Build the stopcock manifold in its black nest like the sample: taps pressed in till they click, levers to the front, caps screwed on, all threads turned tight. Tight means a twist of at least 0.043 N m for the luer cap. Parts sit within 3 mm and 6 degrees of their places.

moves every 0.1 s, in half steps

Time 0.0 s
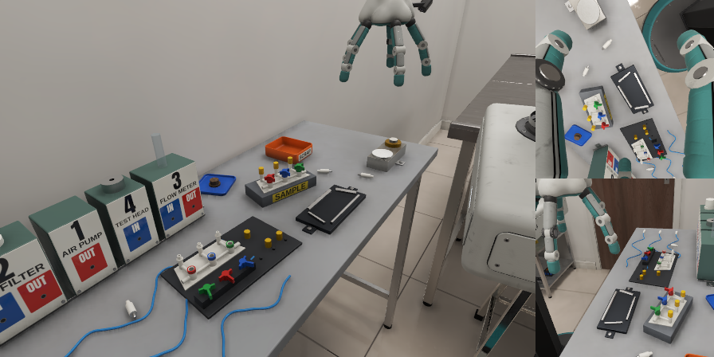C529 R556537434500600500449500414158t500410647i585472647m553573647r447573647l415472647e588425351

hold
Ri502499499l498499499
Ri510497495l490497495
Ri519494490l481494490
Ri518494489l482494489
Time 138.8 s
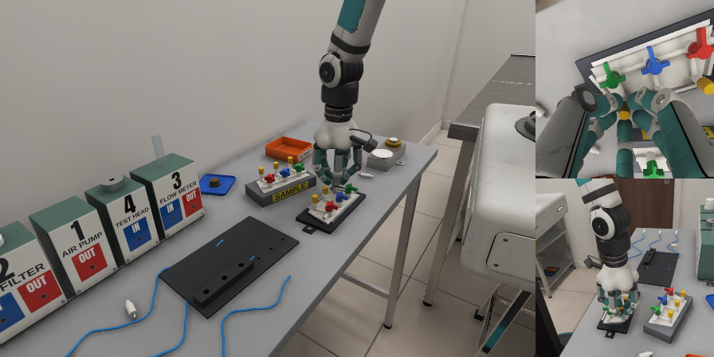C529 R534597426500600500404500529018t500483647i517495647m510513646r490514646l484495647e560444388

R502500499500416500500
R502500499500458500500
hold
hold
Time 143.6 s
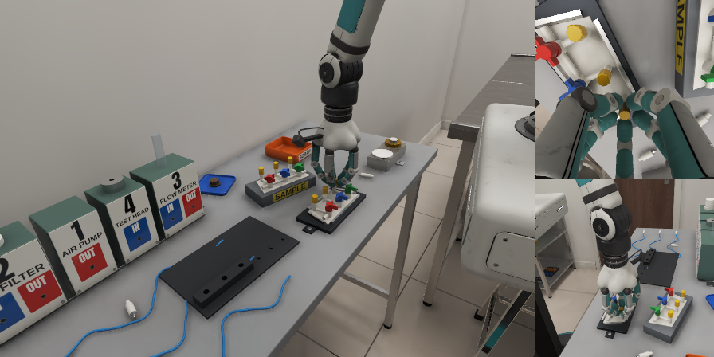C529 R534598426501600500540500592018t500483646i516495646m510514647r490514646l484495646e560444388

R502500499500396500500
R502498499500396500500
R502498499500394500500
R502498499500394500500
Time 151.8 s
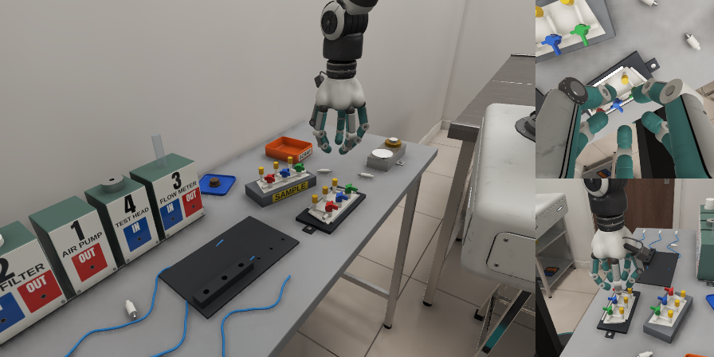C529 R534575426500600500580500440040t500472647i526491646m517523646r484522646l474491646e570433373

done
